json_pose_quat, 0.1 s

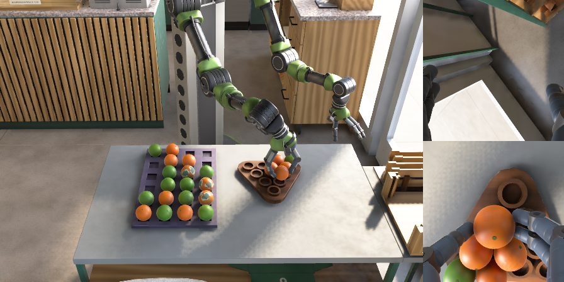R 772 -305 841, 15 -9 -99, -50 -86 0, 45, tips 0 -31 145, 12 31 147, -12 31 147. L 687 221 704, 57 0 -82, -82 0 -57, 126, tips 0 75 145, 12 -74 147, -12 -74 147. Camera 1500 -1181 1781, -64 50 -59, 62 79 -1
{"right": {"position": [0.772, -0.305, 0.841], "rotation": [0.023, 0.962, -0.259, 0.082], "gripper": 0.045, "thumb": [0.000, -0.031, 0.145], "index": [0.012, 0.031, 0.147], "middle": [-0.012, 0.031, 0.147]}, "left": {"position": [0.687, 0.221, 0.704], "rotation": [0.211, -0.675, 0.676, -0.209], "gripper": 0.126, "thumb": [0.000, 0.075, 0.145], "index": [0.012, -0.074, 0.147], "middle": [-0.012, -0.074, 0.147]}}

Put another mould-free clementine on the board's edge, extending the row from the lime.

{"right": {"position": [0.767, -0.302, 0.818], "rotation": [0.022, 0.963, -0.256, 0.083], "gripper": 0.030, "thumb": [0.000, -0.025, 0.144], "index": [0.012, 0.026, 0.146], "middle": [-0.012, 0.026, 0.146]}}
